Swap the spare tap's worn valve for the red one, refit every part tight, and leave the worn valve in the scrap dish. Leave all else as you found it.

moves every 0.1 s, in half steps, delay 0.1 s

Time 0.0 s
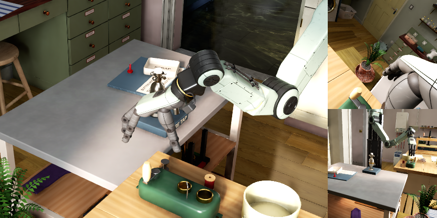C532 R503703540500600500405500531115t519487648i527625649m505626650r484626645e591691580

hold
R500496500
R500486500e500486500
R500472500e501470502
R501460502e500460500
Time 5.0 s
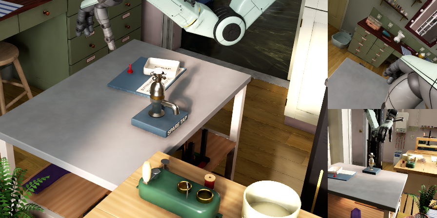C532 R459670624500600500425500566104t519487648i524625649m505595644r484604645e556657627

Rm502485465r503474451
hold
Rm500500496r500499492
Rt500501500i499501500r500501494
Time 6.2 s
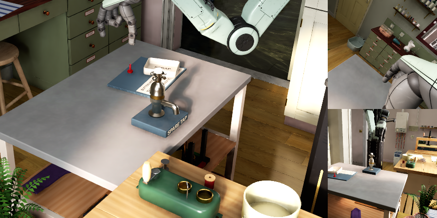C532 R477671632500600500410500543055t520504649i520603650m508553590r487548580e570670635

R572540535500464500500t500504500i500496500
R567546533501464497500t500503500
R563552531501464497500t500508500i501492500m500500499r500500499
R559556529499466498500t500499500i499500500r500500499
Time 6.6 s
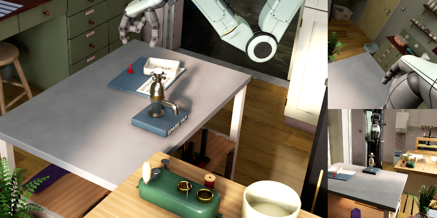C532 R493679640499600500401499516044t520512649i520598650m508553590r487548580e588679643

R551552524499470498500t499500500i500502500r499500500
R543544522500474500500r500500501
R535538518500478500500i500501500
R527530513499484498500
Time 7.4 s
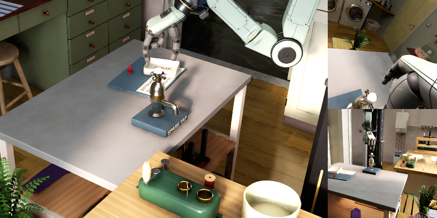C532 R509694647500600500401500483042t519514649i519598650m508553589r487548580e609684647

hold
R500512500500498500500t501504500i500496500
R498528501t501505500i500495500
R497542499500496500500t500505500i500495500
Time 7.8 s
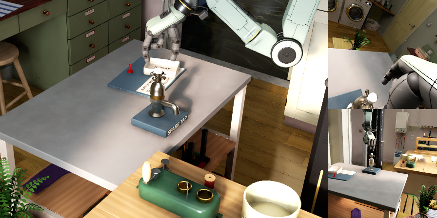C532 R509696647500600500401500483041t519515649i519597650m508553589r487548580e610684647

R496548498500494500500t500504500i500495500
R497546499t500504500i500494500
R500540500501498502500t500504500i500494500
R500530500t500504500i500494500m500500501
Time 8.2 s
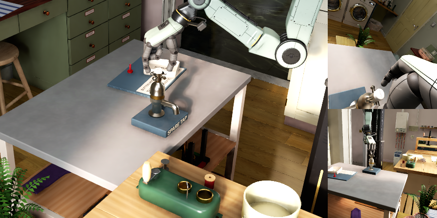C532 R508706647501600500402501480031t519521649i520591650m508553589r487548580e613684647

R500520500t500504500i500494500
R500512500t500504500i500494500
Rt500504500i500493500
R500500500500498500500t500505500i501493500
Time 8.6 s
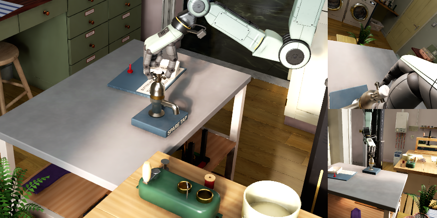C532 R508711647500600500402500479023t520526649i520583650m508552590r487548580e616684647

Rt500505500i501493500
Rt500505500i501493500
Rt500505500i500498500
R502500499500498500500t500505500i500499499
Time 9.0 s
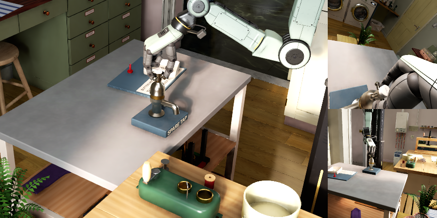C532 R508711647500600500402500478014t520532649i521576651m508553590r487548580e616684647

Rt500505500
Rt500505500
R501500502500498500500t500504499i500495499
Rt502525491i504472490m500500497r500500497
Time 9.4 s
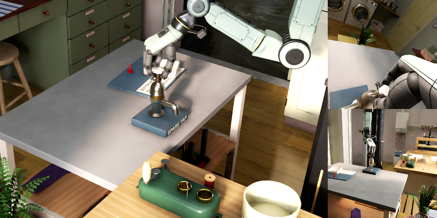C532 R508711647500600500403500478009t520537649i521577650m508553590r487548580e616684647

Rt505544478i509454476m500499496r500500496
Rt508553468i513446465m500500496
Rt508553469i512447466m500500496r500500496
Ri512446465m500500496
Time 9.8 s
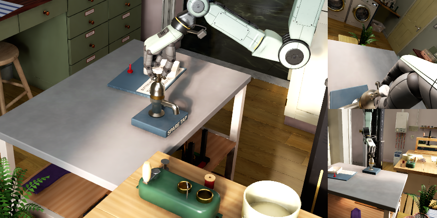C532 R508711647500600500403500477005t519540648i521575650m508552586r487548577e616684647

Rt508550470m500500496r500500497
Rt508549471i513443465m500500496r500501497
R496494498
R496490498m500500496r500501497
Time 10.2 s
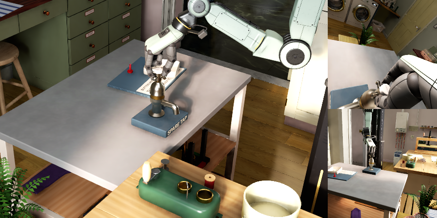C532 R508711647500600500403500477004t519542647i521577650m508553581r487549572e616684647

R494486499
R494480499m500501497r500501497
R496476498
R497480499
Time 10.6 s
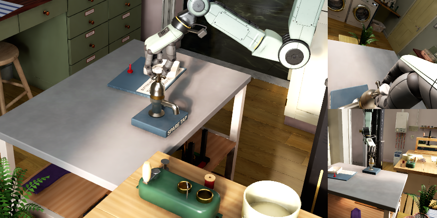C532 R508710647500600500403500477004t519542647i521577650m508553577r487550569e615684647

Rr500501499
R496496500t507546473i513440463m500500499
Rt507543475i514438462
hold
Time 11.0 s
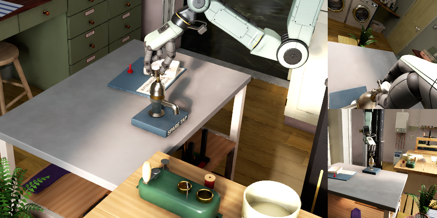C532 R508707647500600500403500477002t520547646i520582650m508554576r487551567e614684647

R502498499
hold
hold
R500498500
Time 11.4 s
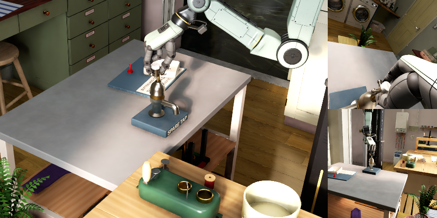C532 R508707647500600500403500477002t521547646i520582650m508554575r487551567e614684647

hold
Rt505542476
hold
hold
R499486498t504539478i512441467
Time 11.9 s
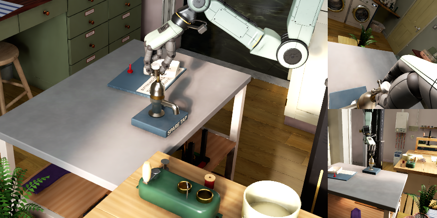C532 R508707647500600500403500477002t521547646i520582650m508554575r487551567e614684647

R497472492t503533483i511446473r500501499
R492468469500504500500t502527488i509451479m500501499
R484474446500506500500t501521492i508457484
R478486424500506500500t500516494i506465488
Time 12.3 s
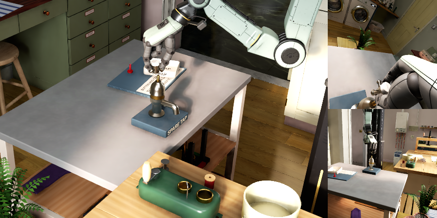C532 R507702642500600500402500479004t520543647i520579650m508554575r487552566e612684647

R473502410500508500500t501517494i505473491
R476530414500510500500i504478492
R479556426498510501500t502519494i503480493m500500501
R485578448498508501500t502517495i502481493r500500501
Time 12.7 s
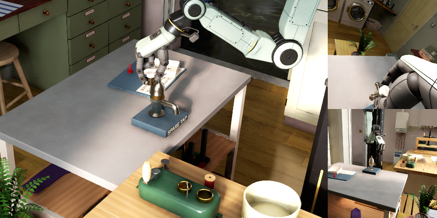C532 R501705624500600501401501485008t519537649i522574650m508555574r487552566e607683644

R490592466498508501500i502482494
R495598477498510501500t501516495
R496598483498510501500i503483494
R497594488499508503500t502516496
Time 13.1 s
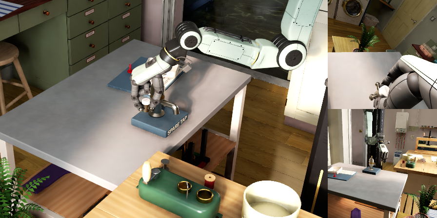C532 R498725616501600500400501492008t519537649i521574650m508555575r487552567e610684643

R499586491499508503500
R500574493500506500500t502516496i502484495
R500564496500506500500
R498552497
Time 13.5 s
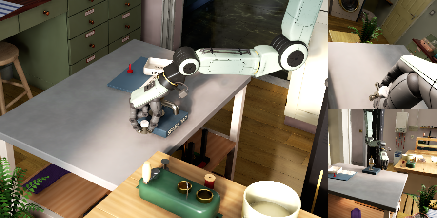C532 R498743613501600500400501497009t519536649i522574650m508555575r487552567e610684642

R500540500498504501500
R502528499
R502518499
R501508502
